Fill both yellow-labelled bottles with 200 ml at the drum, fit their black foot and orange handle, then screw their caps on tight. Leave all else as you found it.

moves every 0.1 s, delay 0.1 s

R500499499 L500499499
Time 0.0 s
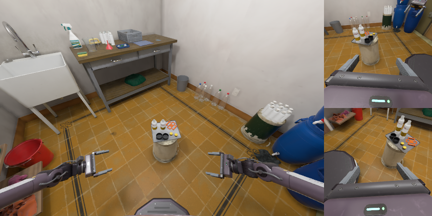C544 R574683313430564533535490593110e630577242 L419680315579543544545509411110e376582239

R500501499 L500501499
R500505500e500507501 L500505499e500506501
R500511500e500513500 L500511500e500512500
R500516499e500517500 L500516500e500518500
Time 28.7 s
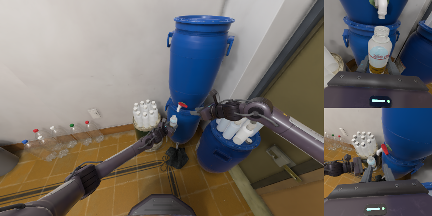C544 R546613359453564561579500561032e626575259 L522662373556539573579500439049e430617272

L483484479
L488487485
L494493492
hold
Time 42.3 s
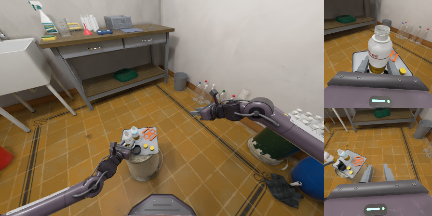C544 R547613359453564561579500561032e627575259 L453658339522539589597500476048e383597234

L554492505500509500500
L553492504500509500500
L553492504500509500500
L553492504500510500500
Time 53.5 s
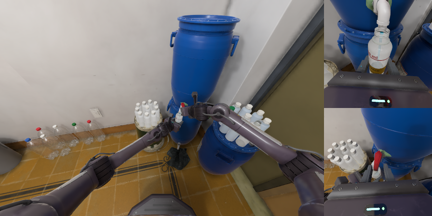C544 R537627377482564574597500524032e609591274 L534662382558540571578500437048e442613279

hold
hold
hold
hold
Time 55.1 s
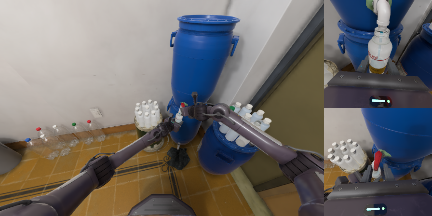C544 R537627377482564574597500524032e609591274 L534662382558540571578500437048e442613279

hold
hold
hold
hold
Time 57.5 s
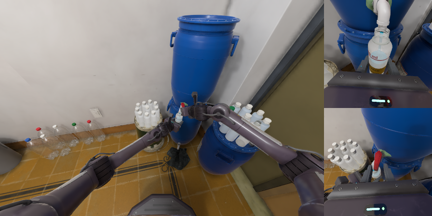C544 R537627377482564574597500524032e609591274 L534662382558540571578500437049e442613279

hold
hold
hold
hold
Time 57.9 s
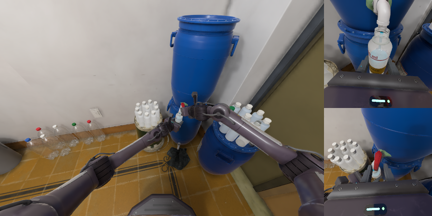C544 R537627377482564574597500524032e609591274 L534662382558540571578500437048e442613279

hold
hold
hold
hold
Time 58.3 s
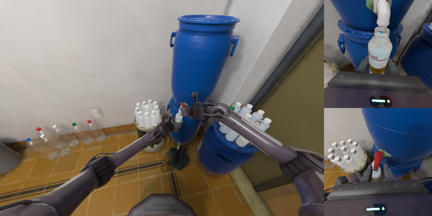C544 R537627377482564574597500524032e609591274 L534662382558540571578500437048e442613279

hold
hold
hold
R506498499500494500500
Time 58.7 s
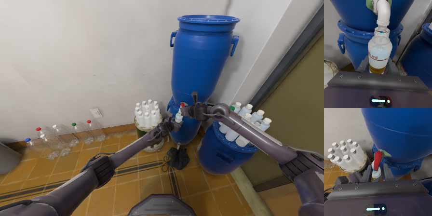C544 R537627377482564574597500524032e609591274 L534662382558540571578500437049e442613279

R513498500500489500500
R515498502500487500500
R514498504500487500500
R513498506501488500500
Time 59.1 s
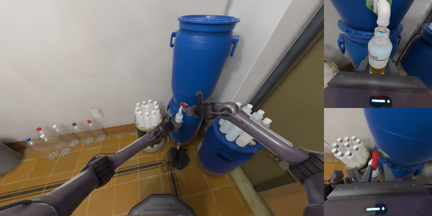C544 R542627377470565570592500540032e613588272 L534662382558540571578500437049e442613279

R514498508501488499500
R514499511501488499500
R512499512500489500500
R508498509500494500500
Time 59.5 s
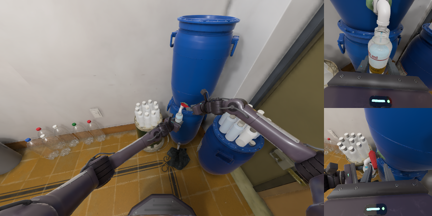C544 R547627381456564563582500557032e615585271 L534662382558540571578500437049e442613279

hold
hold
R503498504
R498498501
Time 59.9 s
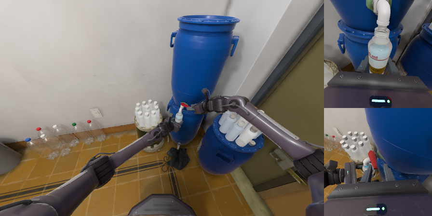C544 R547627381453565560579501561033e615584273 L534662382558540571578500437049e443613279

R494498497
R493498497
L498501497
hold
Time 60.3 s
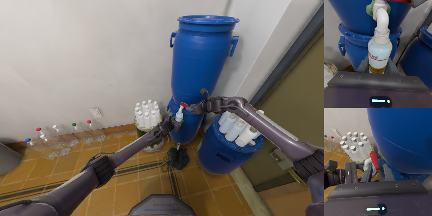C544 R545627381454564561580500560032e615584273 L534660383558539572578500437049e442613279

hold
R504493493 L499504498
R508486485 L499506498
R509480475 L499506498
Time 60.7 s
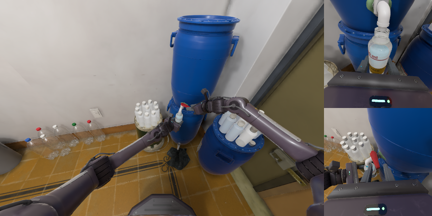C544 R547625379454564562580500559032e616584272 L534662382558539572578500437048e443614279

R507477466 L498506498
R504477461 L493504492
R501480460 L487499485
R499485467 L480496478
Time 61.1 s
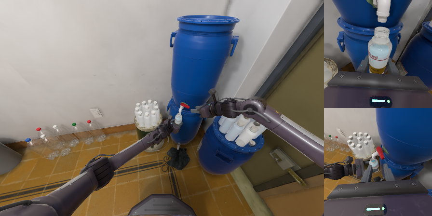C544 R549616364454564562580500559032e624578262 L532664380558539572578500437048e442614278

R498490477 L477492473e468509480
R498495488 L477488471e467507478
L479483474
L483484479
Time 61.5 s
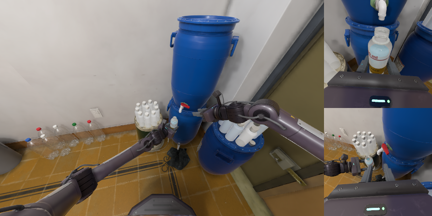C544 R549613356454564562580500559032e628572255 L523660368558539572578500437048e428618270

L488487485
L493493492
hold
hold
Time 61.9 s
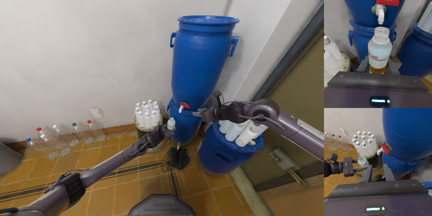C544 R549613356454564561580500560032e628573255 L518657363558539572578500437048e420617265

hold
B499500501
B495501507
B488504518
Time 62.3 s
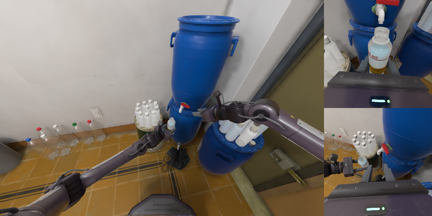C544 R549613356454564561580500560032e628572255 L518657363558539572578500437048e420617265

B479506531
R498497498 L498497498 B471508543
B464509553
B458510562
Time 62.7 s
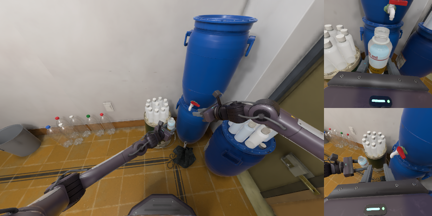C544 R549613356454564561580500560032e629572254 L518656363558539572578500437048e421617268

B454511568
B452512572
B451511574
B451511573
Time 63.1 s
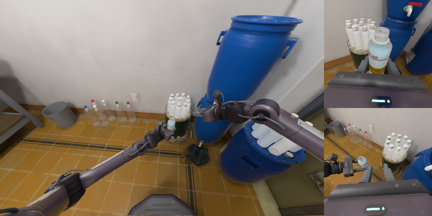C544 R550613356454564561580500560032e630572254 L518656363558539572578500437048e422617270

B453511570
B457510564
B462509557
B469508548
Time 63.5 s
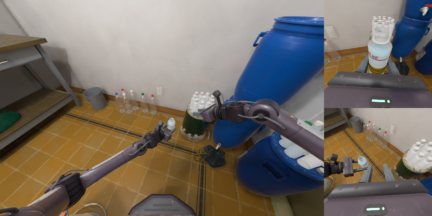C544 R550613356454564562580500560032e630573255 L519656363558539572578500437048e422617269

B476506537
B484504524
B493502511
B497503507
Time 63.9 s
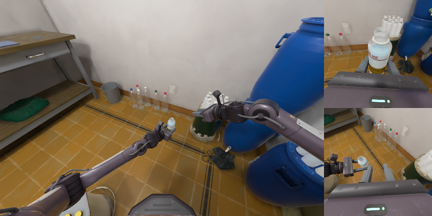C544 R550613357454564562580500559032e628573256 L518656364558539572578500437048e420618267

B495508514
B489516527
B484523540
B479529551
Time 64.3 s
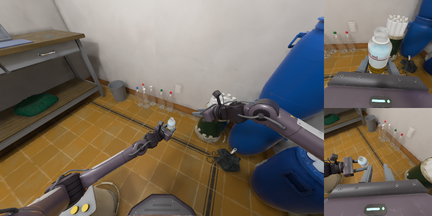C544 R549613356454564561580501560032e629572253 L518657363558539572578500437048e421617267

B475533560
B472537567
B470539572
B469540574
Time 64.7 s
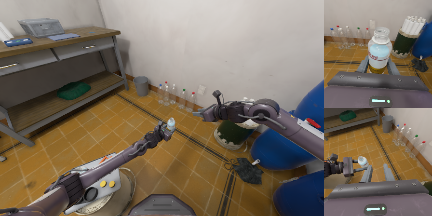C544 R549613356454564561580500560032e631572253 L518656363558539572578500437048e423617269

B469539573
B470537570
B472535566
B476532558
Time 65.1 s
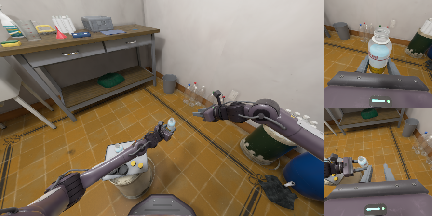C544 R550613356454564561580500560032e631572253 L519656363558539572578500437048e423617269

B480527549
B485521538
B490514526
B495507513
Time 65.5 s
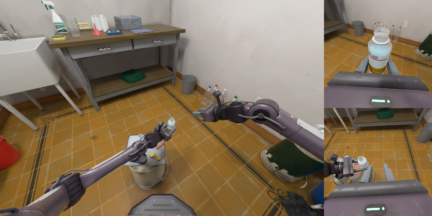C544 R550613356455564562580500559032e630573255 L519656363558539572578500437048e422617267

hold
hold
hold
hold
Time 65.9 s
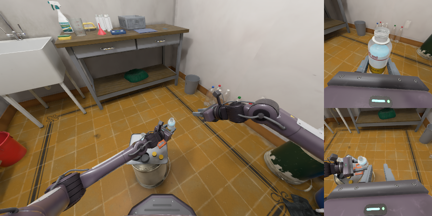C544 R549613356454564561580500559032e628573255 L518657363558539572578500437048e419617265

hold
hold
hold
L497499489497499496500
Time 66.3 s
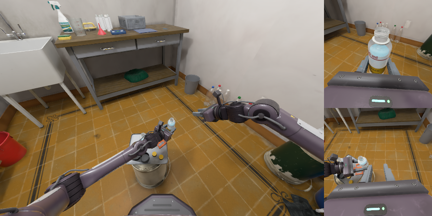C544 R549613356454564561580500560032e628573255 L518656363558539572578500437048e420617265

L495500479494498493500
L493501472492498491500
L493501469491497489500
L490501469490497489500
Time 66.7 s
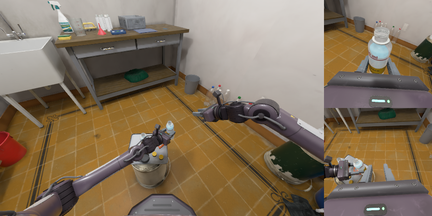C544 R549613356454564561580500560032e628573255 L516657354560540569579485440048e416618260

L488501470490497489500
L484501473491498489500
L479501476491498489500
L475501481491497489500
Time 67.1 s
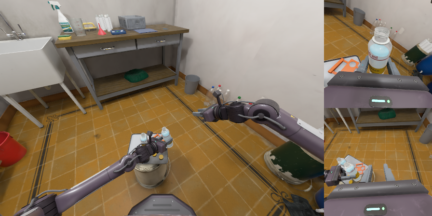C544 R549613356454564561580500560032e628573255 L510658341564539566577463447049e408618249

L472501485490497489500
L470501489490497489500
L470501491491497489500
L474501492492498490500
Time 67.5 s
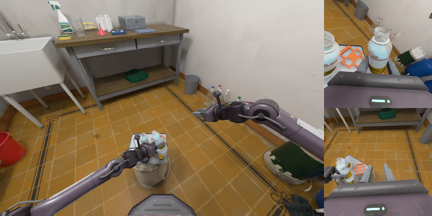C544 R550613356454564561580500560032e628573255 L498659335568538563571443458049e399613242

L479500494493498492500
L488500497496499496500
L496499499
hold
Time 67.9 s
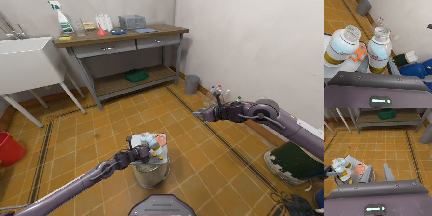C544 R550613356454564561580500560032e628573255 L491659333570537561566434465049e393608238

hold
hold
hold
L500499500
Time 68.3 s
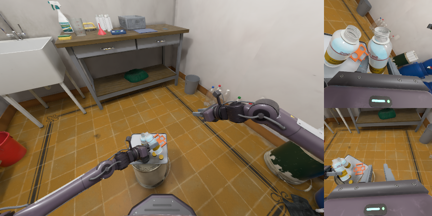C544 R550613356454564561580500560032e628573255 L491659333570537561566434465049e393608238

hold
hold
hold
hold
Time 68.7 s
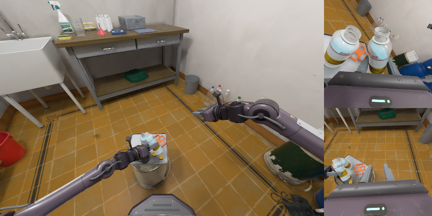C544 R550613356454564561580500560032e628573255 L491659333570537561566434465049e393608238

L499499497497500497500
L498499495494501494500
L498499497493501491500
L498498500492500490500
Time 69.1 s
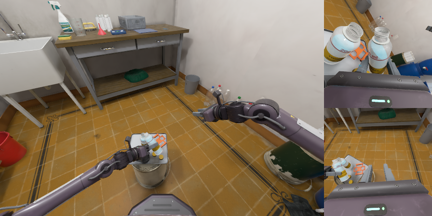C544 R550613356454564561580500560032e628573255 L490659332572536559562428468049e393608238

L499497500491500490500
L499496500492500490500
L500495499494500491500
L500496499496500494500
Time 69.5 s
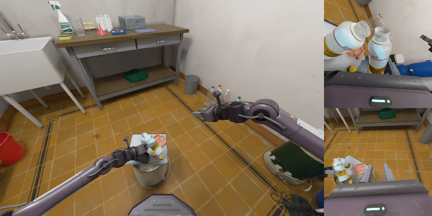C544 R550613356454564561580500560032e628573255 L490658332578531555549416478049e393608238

L500497499497500496500
L500498499498500498500
hold
hold
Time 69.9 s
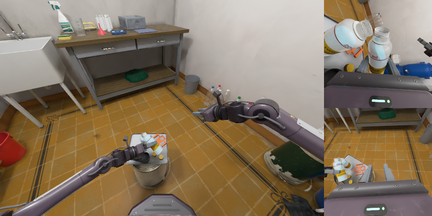C544 R550613356454564561580500560032e628573255 L490658332579530553545413482049e393608238

hold
hold
hold
hold
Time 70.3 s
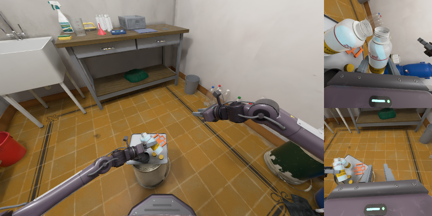C544 R550613356454564561580500560032e628573255 L490658332579530553545413482049e393608238

hold
hold
L500499500500500499500
L501497499499500498500
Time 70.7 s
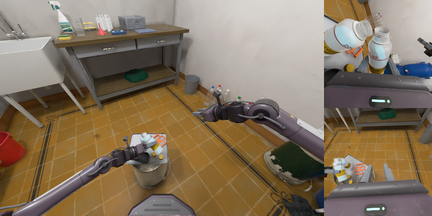C544 R550613356454564561580500560032e628573255 L490658332579530553545413482049e393608238

L501495498497499495500
L501493498496499493500
L502494498495499493500
L502494498495500494500
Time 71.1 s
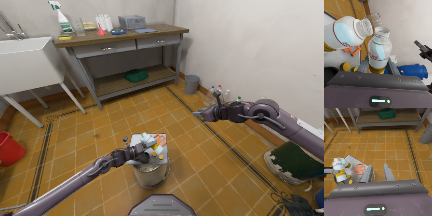C544 R550613356454564561580500560032e628573255 L491656332581526553538409487049e393608238

L501495498496500496500
L500496499498500497500
hold
L500498500500500499500
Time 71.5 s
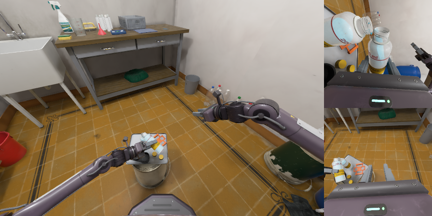C544 R550613356454564561580500560032e628573255 L491654331582524551533406491049e393609237

hold
hold
hold
hold
